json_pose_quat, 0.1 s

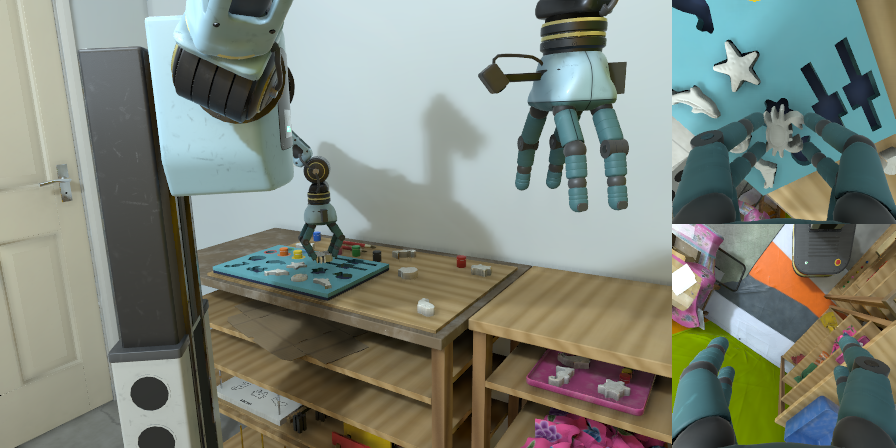R 412 -292 361, 0 0 -100, 0 100 0, 112, tips 19 -66 131, 19 66 131, -19 66 131, -19 -66 131. L 158 505 78, 1 0 -100, 97 26 1, 39, tips 19 28 131, 19 -28 131, -19 -28 131, -19 28 131. Base. Camera 153 -816 452, 3 97 -22, 100 -4 -4
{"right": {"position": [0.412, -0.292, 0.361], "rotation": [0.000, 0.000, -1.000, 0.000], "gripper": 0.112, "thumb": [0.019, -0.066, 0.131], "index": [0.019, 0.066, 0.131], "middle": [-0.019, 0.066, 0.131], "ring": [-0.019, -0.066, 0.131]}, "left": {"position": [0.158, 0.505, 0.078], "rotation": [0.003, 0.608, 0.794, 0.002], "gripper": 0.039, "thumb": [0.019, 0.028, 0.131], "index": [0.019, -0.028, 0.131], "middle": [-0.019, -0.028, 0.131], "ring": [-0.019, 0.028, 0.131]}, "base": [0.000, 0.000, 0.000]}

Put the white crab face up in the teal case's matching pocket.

{"left": {"position": [0.093, 0.523, 0.078], "rotation": [0.001, 0.522, 0.853, -0.001], "gripper": 0.024, "thumb": [0.019, 0.018, 0.129], "index": [0.019, -0.012, 0.127], "middle": [-0.019, -0.012, 0.127], "ring": [-0.019, 0.012, 0.127]}}
